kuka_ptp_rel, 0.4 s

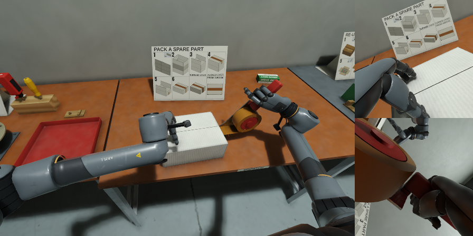R joints 5 39 13 65 -29 77 2, 574 -451 1057, 97 22 15, -26 87 43, 0, tips 29 72 98, 26 79 125, 6 32 76, -12 25 76. L joints 57 32 -76 109 20 -69 98, 534 -110 942, 5 -30 -95, -100 6 -7, 85, tips 17 4 125, 28 -96 126, 6 -99 125, -18 -102 121. Torso joints 688. Base. Head -14 46. Camera 126 -21 1444, 68 -17 -72, -25 -97 0

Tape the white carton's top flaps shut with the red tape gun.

R: PTP_REL {A1 0.03, A2 0.01, A3 -0.13, A4 -0.07, A5 0.02, A6 -0.09, A7 0.28}
L: PTP_REL {A1 0.03, A2 -0.04, A3 -0.01, A4 -0.13, A5 0.07, A6 0.08, A7 -0.03}
L: GRIP(65.9)
L: SET_thumb({thumb_x -0.3, thumb_y 1.8, thumb_z -0.5})
L: SET_index({index_x -0.5, index_y -0.8, index_z 0.6})
L: SET_middle({middle_x 0.0, middle_y -1.2, middle_z 0.0})
